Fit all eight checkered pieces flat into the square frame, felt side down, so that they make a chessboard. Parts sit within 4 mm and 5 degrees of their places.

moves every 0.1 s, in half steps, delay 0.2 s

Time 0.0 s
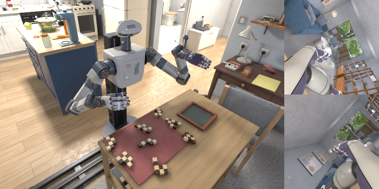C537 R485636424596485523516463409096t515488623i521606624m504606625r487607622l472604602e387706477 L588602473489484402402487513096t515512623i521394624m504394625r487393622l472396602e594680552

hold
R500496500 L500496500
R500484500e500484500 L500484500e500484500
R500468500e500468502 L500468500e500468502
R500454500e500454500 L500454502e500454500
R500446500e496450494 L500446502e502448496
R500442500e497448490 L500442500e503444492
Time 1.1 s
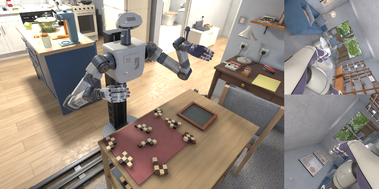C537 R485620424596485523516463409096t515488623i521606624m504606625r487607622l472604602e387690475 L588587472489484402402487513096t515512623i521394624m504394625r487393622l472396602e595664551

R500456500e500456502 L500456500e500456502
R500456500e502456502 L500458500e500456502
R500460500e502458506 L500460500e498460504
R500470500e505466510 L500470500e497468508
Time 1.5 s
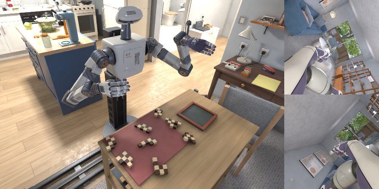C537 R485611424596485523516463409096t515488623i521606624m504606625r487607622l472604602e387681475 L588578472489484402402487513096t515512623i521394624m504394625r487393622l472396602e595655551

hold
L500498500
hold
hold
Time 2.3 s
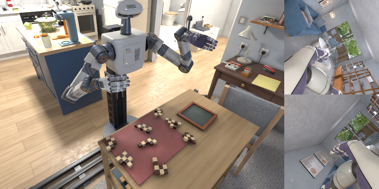C537 R485607424596485523516463409096t515488623i521606624m504606625r487607622l472604602e387677477 L588573473489484402402487513096t515512623i521394624m504394625r487393622l472396602e595651552

B500499487
B500499479
B500499471
B500498464
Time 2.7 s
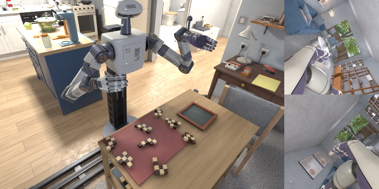C537 R481607424597485520513463408096t515488623i521606624m504606625r487607622l472604602e385677479 L585573468486484402402487517096t515512623i521394624m504394625r487393622l472396602e594651548

B500498458
B500497452
B500497445
B501497440
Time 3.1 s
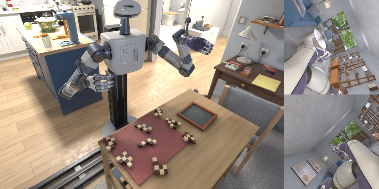C537 R464607423599485508502463407096t515488623i521606624m504606625r487607622l472604602e376677489 L573573454474484405405487528096t515512623i521394624m504394625r487393622l472396602e592651532

B501497434
B501496430
B501496426
B501496423
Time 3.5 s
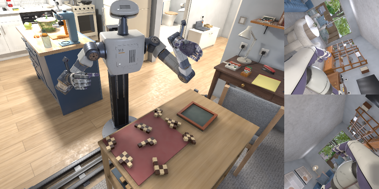C537 R442607424599485492487463408096t515488623i521606624m504606625r487607622l472604602e367677502 L555573438459484410411487543096t515512623i521394624m504394625r487393622l472396602e587651515

B502495419
B503495416
B503495415
B503495413
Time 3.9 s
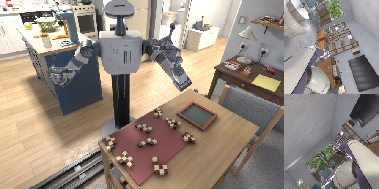C537 R408607433593485467464463415096t515488623i521606624m504606625r487607622l472604602e355677530 L521573417437484424425487565096t515512623i521394624m504394625r487393622l472396602e570651480

B503496411
B503496413
B504496413
B504497416
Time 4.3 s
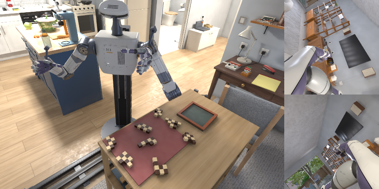C537 R379607450582485444443463427096t515488623i521606624m504606625r487607622l472604602e352677557 L483573406420484442444487582096t515512623i521394624m504394625r487393622l472396602e547651454

B504497417
B504497418
B504497421
B504498427
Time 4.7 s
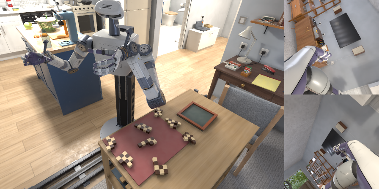C537 R356607471566485426427463443096t515488623i521606624m504606625r487607622l472604602e356677582 L447573403408484463465487593096t515512623i521394624m504394625r487393622l472396602e520651435

B504499430
B503498436
B503498440
B503500446
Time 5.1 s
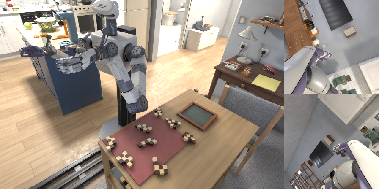C537 R341607493549485414417463459096t515488623i521606624m504606625r487607622l472604602e364677602 L417573408403484483485487598096t515512623i521394624m504394625r487393622l472396602e495651425

B503500451
B502499459
B502499465
B501500473
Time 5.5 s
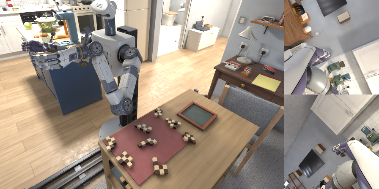C537 R334607510536485408412463471096t515488623i521606624m504606625r487607622l472604602e372677614 L396573415401484497499487599096t515512623i521394624m504394625r487393622l472396602e476651420

B501500479
B500500486
hold
hold
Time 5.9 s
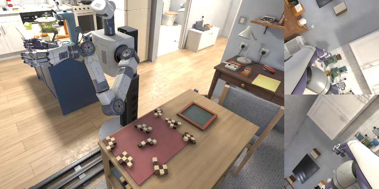C537 R331607518530485406410463477096t515488623i521606624m504606625r487607622l472604602e376677620 L387573419401484503506487599096t515512623i521394624m504394625r487393622l472396602e468651419

hold
hold
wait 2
Li498500500m500512501r500507501l500501500
Li496500500m500543488r500533498l502518507
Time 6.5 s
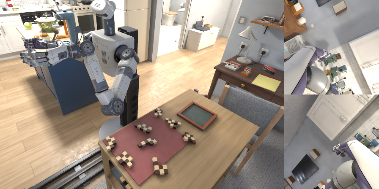C537 R332607519530485406410463477096t515488623i521606624m504606625r487607622l472604602e376677620 L387573420401484504506487599096t515512623i521394624m504394625r487393622l472396602e468651419

Li495500500m501558464r502561474l505549500
Lm502541455r502553453l507561474
Li498500500m502518467r504528453l505542452
Lm501504487l503514463
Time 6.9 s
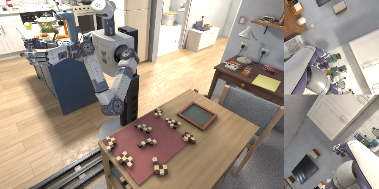C537 R332607519530485406410463477096t515488623i521606624m504606625r487607622l472604602e376677620 L387573420401484504506487599075t515512623i517395624m505448600r487447607l474435607e467651419

Lm500502493r500501492l500500482
Lr500500498l500499496
Lm500500497r500500498l500499497
L502498496500498502500r500500498
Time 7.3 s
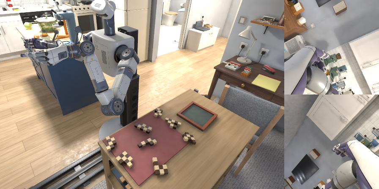C537 R332607519530485406410463477096t515488623i521606624m504606625r487607622l472604602e376677620 L387573420401484504506487599072t515512623i515395624m506457576r490461570l478462562e468651419

L506492492498494504500r500500498e494504504
L513486485496490506500e490508507
L521480479495484510500r500499499e483512511
L528476472493480512500r500499499e481516513
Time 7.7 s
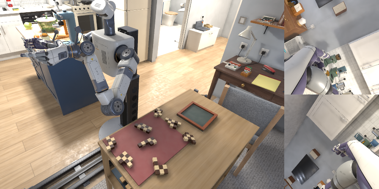C537 R332607519530485406410463477096t515488623i521606624m504606625r487607622l472604602e376677620 L388572418402482501504488599072t515512623i515394624m506457574r490461567l478461560e467651420

L538474466493474516500e477518517
L547472459493468516500e473520520
L559474454495464518500e468524526
L569480448497458518500e466526530
